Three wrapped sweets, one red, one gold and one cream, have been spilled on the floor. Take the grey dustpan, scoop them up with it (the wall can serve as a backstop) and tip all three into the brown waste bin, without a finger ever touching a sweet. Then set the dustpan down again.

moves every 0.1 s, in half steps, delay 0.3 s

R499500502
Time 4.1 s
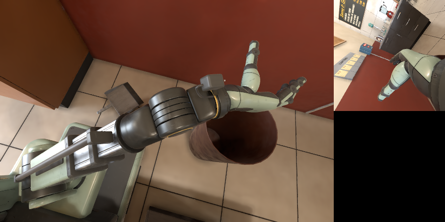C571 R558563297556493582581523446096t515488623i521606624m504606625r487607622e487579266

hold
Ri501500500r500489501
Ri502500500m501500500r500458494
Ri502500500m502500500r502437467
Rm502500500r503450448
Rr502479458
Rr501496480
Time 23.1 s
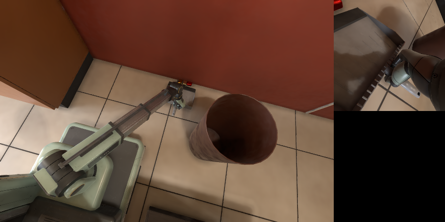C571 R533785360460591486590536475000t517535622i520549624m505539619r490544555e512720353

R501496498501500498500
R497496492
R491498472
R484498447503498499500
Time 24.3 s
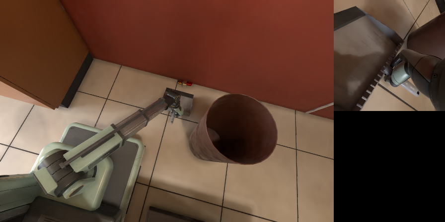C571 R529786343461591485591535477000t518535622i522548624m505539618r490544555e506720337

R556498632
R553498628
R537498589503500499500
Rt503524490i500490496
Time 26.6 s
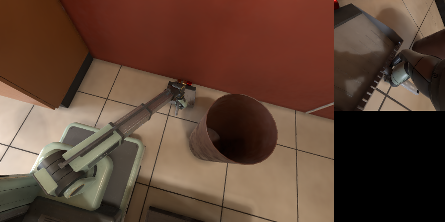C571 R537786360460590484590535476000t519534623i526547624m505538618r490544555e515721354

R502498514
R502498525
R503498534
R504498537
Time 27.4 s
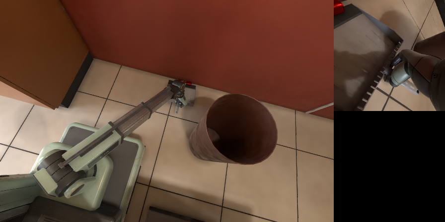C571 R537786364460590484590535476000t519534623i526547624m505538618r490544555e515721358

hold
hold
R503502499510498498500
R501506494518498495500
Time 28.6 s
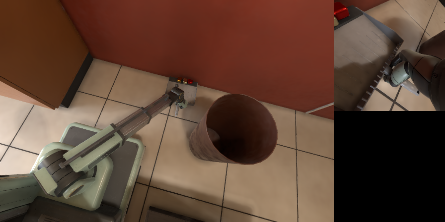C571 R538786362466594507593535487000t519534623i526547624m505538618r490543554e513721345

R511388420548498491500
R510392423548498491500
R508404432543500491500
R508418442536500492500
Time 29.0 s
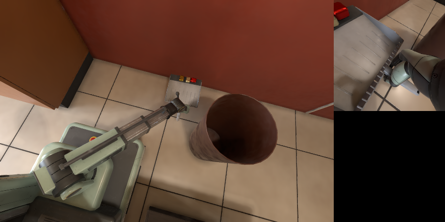C571 R540769350470591531595532497000t519534623i526547624m505538618r490543554e509710321

R506440457527500494500
R504458471519500497500
R503476484512500499500
hold
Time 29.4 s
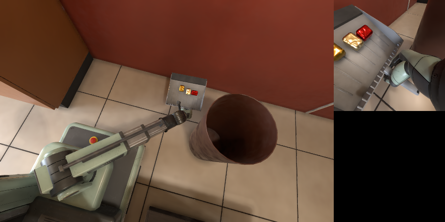C571 R541754340474583550596527504000t519534623i526547624m505538618r490544555e506700300

hold
hold
R492476492500494500500
R484450482498486499500
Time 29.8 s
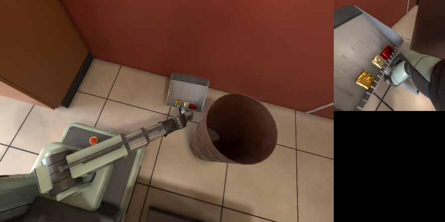C571 R542750338475580554596526506000t519534623i526547624m505538618r490544555e506698294

R474416471496476500500
R467394461494470499500
R462376457492466499500
R461368454492464499500
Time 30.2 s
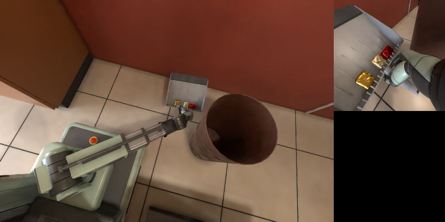C571 R540746336473581552596526509000t519534623i526547624m505538618r490544555e506696293

R461364454492464499500
R463364455492464499500
R466362454493464497500
R468362453493466497500
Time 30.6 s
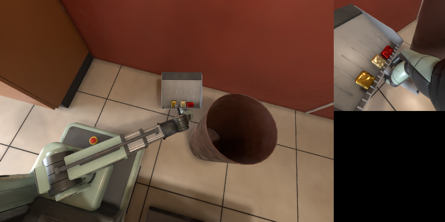C571 R534727329465584542593527525000t519534623i526547624m505538618r490544555e504680287

R470362454493468497500
R470362454493468497500i494489494
R474362451493470497500
R477362448493472497500
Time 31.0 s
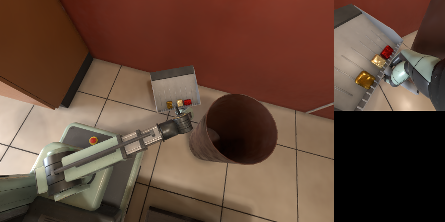C571 R528706321460586530587526541000t519534623i526547624m505538618r490544555e503661282

R483362444491476496500
R489364441491480496500
R495366437491482496500
R504370432491486496500
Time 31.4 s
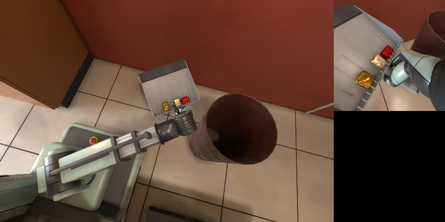C571 R524684312458589519580526554000t519534623i525547623m505538618r490544555e502642277

R514376423489492495500
R525384415487500494500
R539396406486508496500
R552410398486516496500
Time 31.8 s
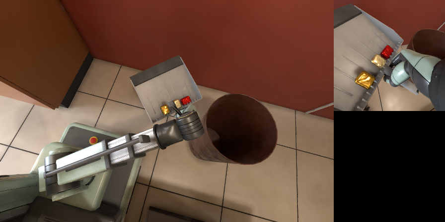C571 R523663301460591510576527560000t519534622i525547623m505538618r490544555e502623271

R566428391485524495500
R573444388483532495500
R583460386483538495500
R588472386483542495500
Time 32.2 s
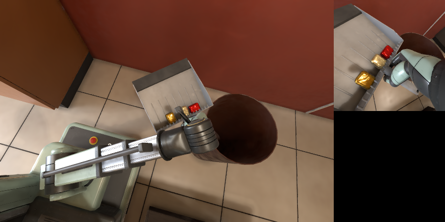C571 R529647286464593505579528554000t519534622i525547623m505538618r490544555e506607263

R592484385482544496500
R594492386481546498500
R596498387481546498500
R598502388481546498500
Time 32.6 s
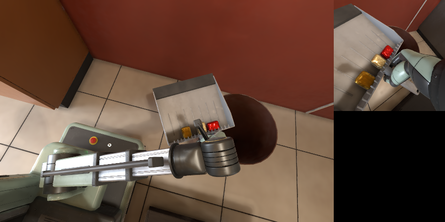C571 R542641267468595503589530534000t519534622i525547623m505538618r490544555e513599253

R598506388478546499500
R594506391478544499500
R586504400480540500500
R573502414484534502500
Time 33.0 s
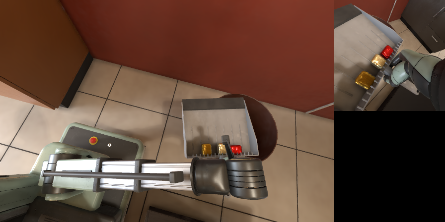C571 R557641249468595501595531507000t519534622i525547623m505538618r490544555e524597244

R557500436488526501500
R541500457493518501500
R524500476496510500500
hold
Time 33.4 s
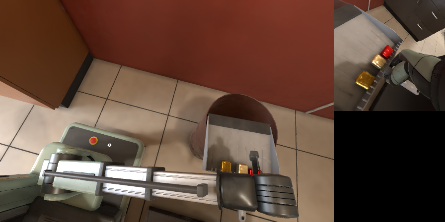C571 R570642233467594497593532483000t519534622i525547623m505538618r490544555e537597237

R503496497
Rt498524490i494490495m500499499
hold
hold
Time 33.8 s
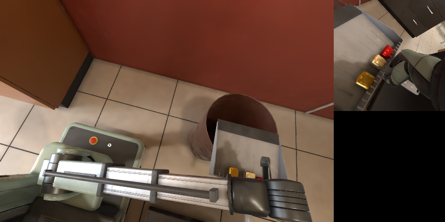C571 R574642228466594496592532476000t519534622i525547623m505538618r490544555e543597235

R499482506491500500500t498522491i499486493
R501468512481500503500
R502450521469500506500i500487494m500499500
R506442527462500507500
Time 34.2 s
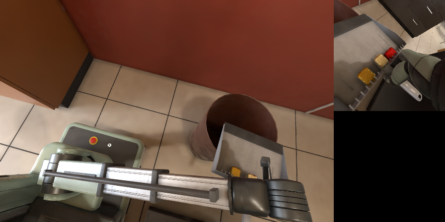C571 R574642228466594496592532476000t519536622i519550624m505538618r490543554e543597235

R506436536457500509500i495491496
R510434542454500510500
R511434549453502512500
R512436551456500511500t497523491i495488495
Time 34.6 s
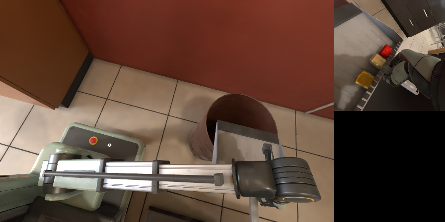C571 R574635231463591480591530471000t519534622i526547623m505538618r490544555e545593243

R512444551460500511500
R510454546465500509500t497522491i498485493
R508468536475500507500t498520492i502482492m500500499
R506478527483500503500
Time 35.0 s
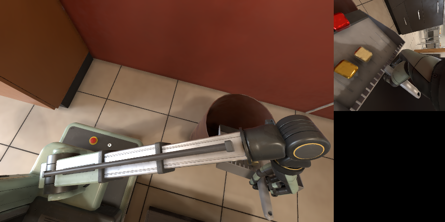C571 R576625237458580457589527463000t518536622i519551625m505538618r490543554e550587261

R504488515492500503500t497521492
Rt497522491i498486493m500499500
hold
Ri497489495
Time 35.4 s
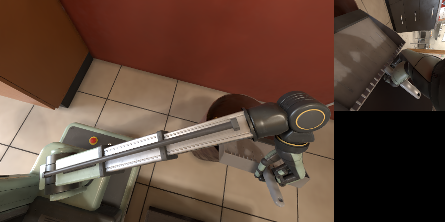C571 R577620242455571446588525459000t518535622i521549624m505539618r490544555e553586273

Ri495493497
hold
Ri496489495
Ri496487494
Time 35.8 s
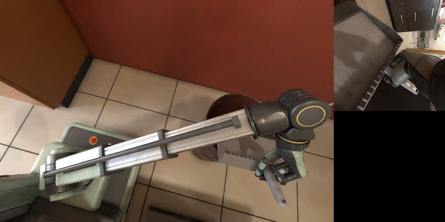C571 R577619242454570446587525459000t517535622i525548624m505539618r490544555e554586274

R490498509505496498500
R471500520510492498500
R444504538518484495500
R419510554527476494500i498486493
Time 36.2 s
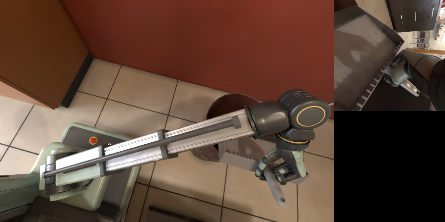C571 R577619242454570446587525459000t517536622i522550624m505539618r490544555e554586274

R400516567531470494500
R392522577534466497500
R387528583534464497500i497489495
R386534585533464499500i497490496
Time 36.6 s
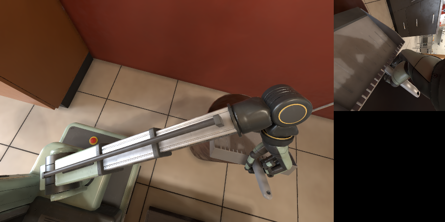C571 R569621248461576449591526470000t517536622i522549624m505539618r490544555e545585275

R386540585530466500500
R388546586527468503500i497488494
R388550584523472503500
R391556583520474504500
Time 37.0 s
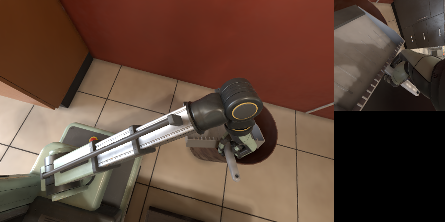C571 R551626262471585456596529493000t517536622i523549624m505539618r490544555e522587277

R394562582518480504500t499523491i495494497
R395568578515484505500
R398574577514488504500i495492497
R400578574t498521491i496487494
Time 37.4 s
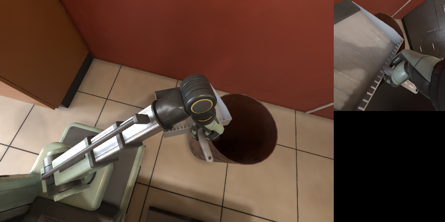C571 R533635275477589461595530512000t517535623i526547623m505539618r490544555e503594280

R401584570509498504500
R404586569507504503500t498520492i499483492
R406590565507508503500i501482491
R406592564505512502500
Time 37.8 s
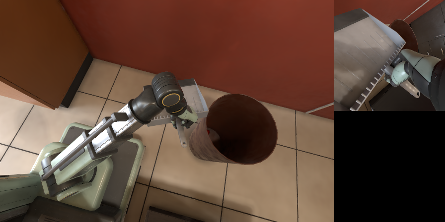C571 R517647288478591465593530520000t517537622i518551624m505539619r490543554e487605286

R408596560504516500500i498486493
R411598559504518502500t498522491i497492497
R411600557504522502500i497493497
R413602553504524502500
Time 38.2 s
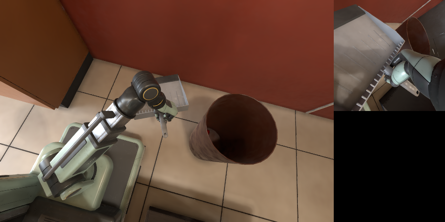C571 R501662299476592468594531517000t517535623i524547623m505539618r490544555e474618293

R413602553504528502500i496488494
R414604552503530499500i496489495
R415604550503532499500
R415606548502534501500t498520492i498485493
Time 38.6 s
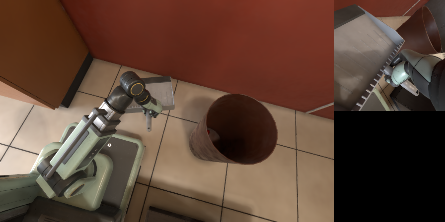C571 R487679308472592472595531505000t517536622i524549624m505539618r490544555e461632300

R417606549504534502500i497487494
R417606549504534502500i497489495
R417606549504536500500t498522491i497491496
R417606549504536500500
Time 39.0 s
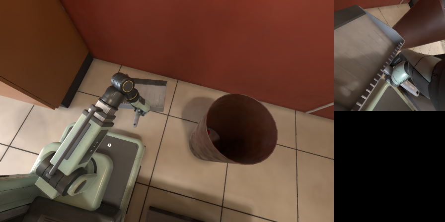C571 R473697316468592477595530488000t517535622i524548624m505539618r490544555e451646306

R417606549504538500500
R420606548504536500500
R420608548504536500500
R418608547504536500500
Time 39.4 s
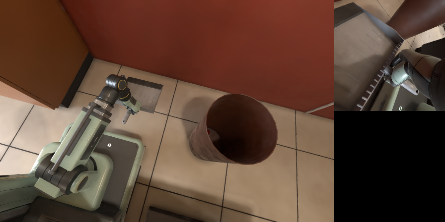C571 R459715324464592484590530470000t517535622i525548624m505539618r490544555e442659314

R418608547506536501500
R417606549507534499500
R418606547505532498500
R418608547505530498500
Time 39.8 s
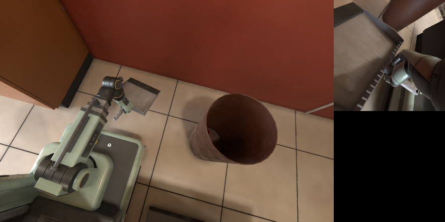C571 R445733333462592493583530453000t517535622i525548624m505539618r490544555e434673321

R416608546505530498500
R416608546505528498500
R416606546506526496500t499522491
R416606546506522496500
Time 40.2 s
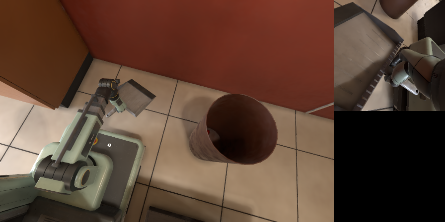C571 R432751341463593502573531439000t517535622i525548624m505539618r490544555e425687329

R415604543506518496500
R417600540506514496500
R426590535506512496500
R440576528
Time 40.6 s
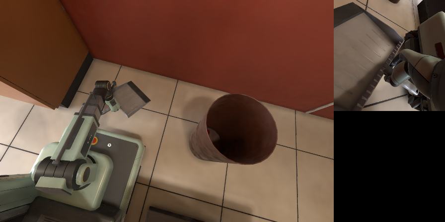C571 R418769348465593509564531430000t518535622i525548624m505539618r490544555e415702336

R459564519
R478556510
R492548503
R499540502
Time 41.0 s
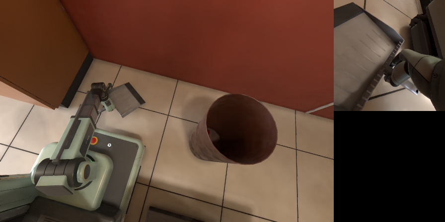C571 R406784354468594514560532427000t518535622i525548624m505539618r490544555e405715342

R500528500t500521492
R502516501
hold
R500500500498500499500
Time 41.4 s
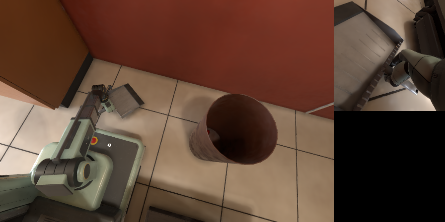C571 R405792355467593514560532427000t518535622i525548624m505539619r490544555e403723344

hold
R500498500
R500500500t500516494i497493497
R500500500498500499500t500506498i499498499m500499500
